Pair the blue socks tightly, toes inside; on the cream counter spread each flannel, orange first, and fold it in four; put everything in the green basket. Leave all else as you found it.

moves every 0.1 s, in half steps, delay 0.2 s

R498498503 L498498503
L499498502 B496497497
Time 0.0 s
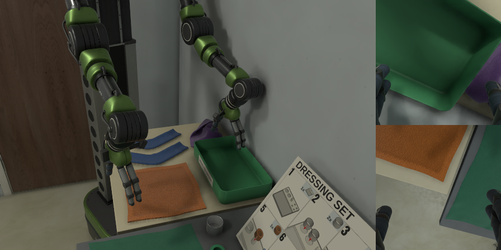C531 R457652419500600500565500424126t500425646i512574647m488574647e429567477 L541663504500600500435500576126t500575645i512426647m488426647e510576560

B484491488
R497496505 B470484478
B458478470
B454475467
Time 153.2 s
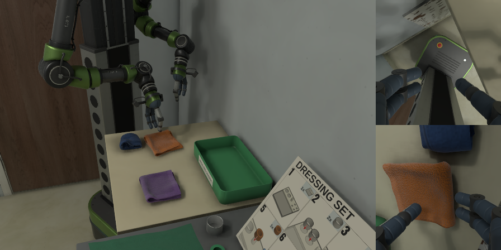C531 R470672534513597479449525582046t500468645i512531646m488531647e385604512 L493659587500600500472500404046t500532646i512469646m488469647e434582658

R508530496508502506500
R510542492512502508500
R510542492513502506500
R510544492513502506500
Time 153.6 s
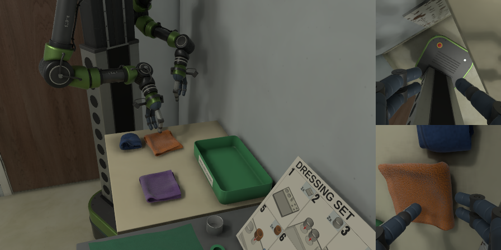C531 R471675534511598482449521583046t500468645i512531646m488531647e385605514 L493659587500600500472500404046t500532646i512469646m488469647e434582658

R509542494511502505500
R505528496507502505500
R501514498
R501504498
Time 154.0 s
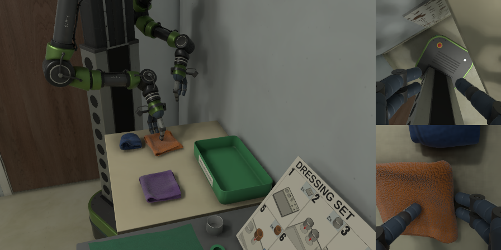C531 R472683533507599489449513585046t500468645i512531646m488531647e385605518 L493659587500600500472500404046t500532646i512469646m488469647e434582658

hold
hold
R501504498498500499500t500503501i500496500m500496500
R501504498497500498500t500504500i500495500m500495500
R502504497495500497500t500504500
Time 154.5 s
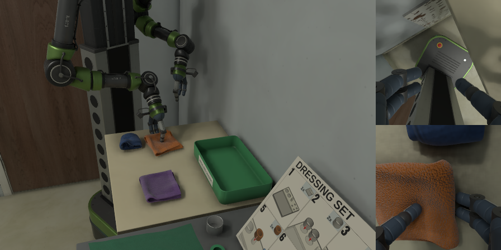C531 R472683533506599489449512585045t500469645i512531646m488531647e386605518 L493659587500600500472500404046t500532646i512469646m488469647e434582658

R502504497495500497500t500505500i500495500m500495500
R502504497495500497500i500495500m500495500
R502504497494500498500t500504500i500495500m500495500
R502504497494500498500t500504500i500495500m500495500
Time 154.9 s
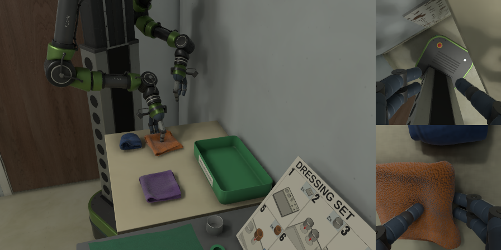C531 R473683532509599486450516585036t500472645i512526646m488526646e386605517 L493659587500600500472500404046t500532646i512469646m488469647e434582658

R502504497492500497500t500505500i500495500m500495500
R502504497493500495500i500495500m500495500
R502504497495500497500t500504500i500495500m500495500
R502504497495500497500t500505500i500495500m500495500
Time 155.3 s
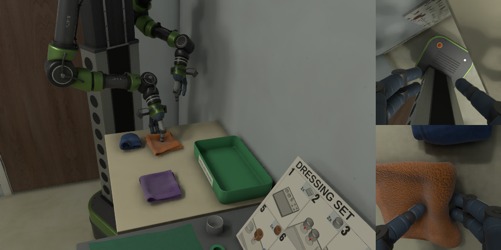C531 R473684531510598482450521584028t500475645i512520646m488521646e387606517 L493659587500600500472500404046t500532646i512469646m488469647e434582658

R502504497495500497500i500495500m500495500
R502504497493500495500t500505500i500495500m500495500
R502504497493500495500t500499500i500495500m500495500
Rt500499500i500495500m500495500
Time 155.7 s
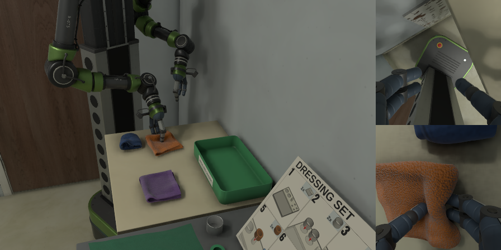C531 R474684531513597479451525584021t500478646i512516647m488516647e388606516 L493659587500600500472500404046t500532646i512469646m488469647e434582658

Ri500494500m500494500
Ri500494500m500494500
Ri500494500m500494500
Ri500493499m500493499
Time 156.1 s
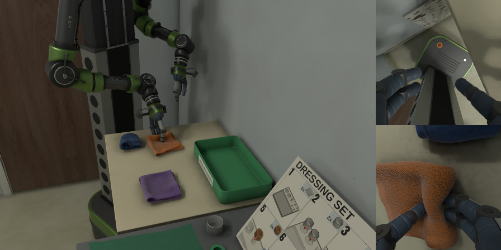C531 R474684531514596476451528583019t500476646i512511647m488512647e388606516 L493659587500600500472500404046t500532646i512469646m488469647e434582658

R499502497i500493499m500493499
Rt500502499i500493499m500493499
Rt500502499i500493499m500493499
Rt500502499m500492499
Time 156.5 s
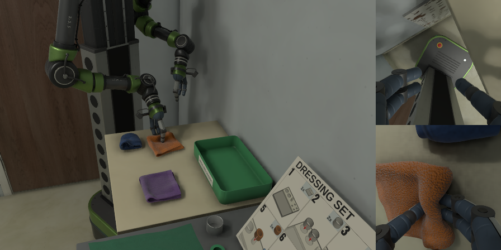C531 R474684531514596476451528583016t500474646i512507648m488508648e388606516 L493659587500600500472500404046t500532646i512469646m488469647e434582658

Rt500506499i500496498m500496498
Rt500510498i500495497m500494497
Rt500513497i500493496m500493496
hold
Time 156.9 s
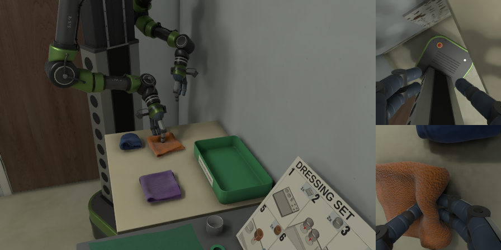C531 R474684530514596476451528583013t500474646i512503647m488504647e388606516 L493659587500600500472500404046t500532646i512469646m488469647e434582658

hold
R498470499497500501500
R499438497
R502412497497500498500t500511497
R502404497495500497500
R502402497495500497500
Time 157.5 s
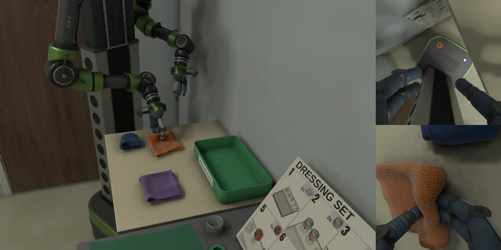C531 R474678530514596475451529583012t500475646i512503646m488504647e386605515 L493659587500600500472500404046t500532646i512469646m488469647e434582658

R501402498494500498500
R502404497495500497500
R502410497494500498500
R502438497
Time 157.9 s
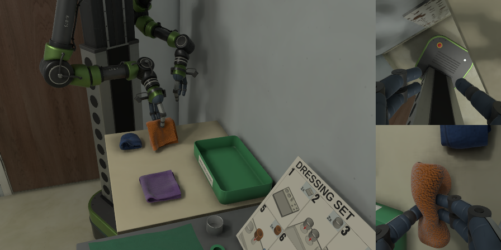C531 R474661530516595473452532582012t500475646i512503646m488504647e385604513 L493659587500600500472500404046t500532646i512469646m488469647e434582658

R500468500
R500492500498500499500
R500498500
hold
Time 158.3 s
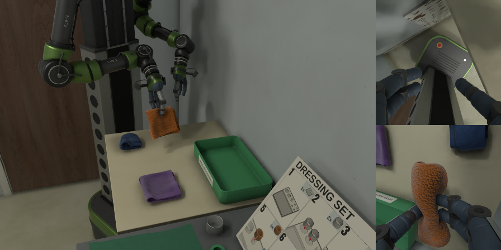C531 R474651529517594471452534581012t500475646i512503646m488504647e385604513 L493659587500600500472500404046t500532646i512469646m488469647e434582658

hold
hold
hold
hold
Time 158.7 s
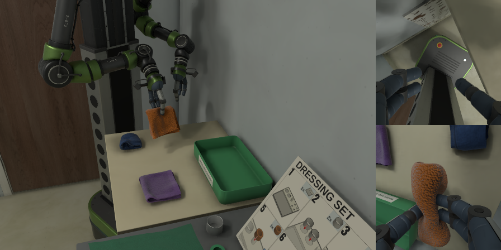C531 R474651529517594471452534581012t500475646i512503646m488504647e384604512 L493659587500600500472500404046t500532646i512469646m488469647e434582658

hold
hold
hold
hold
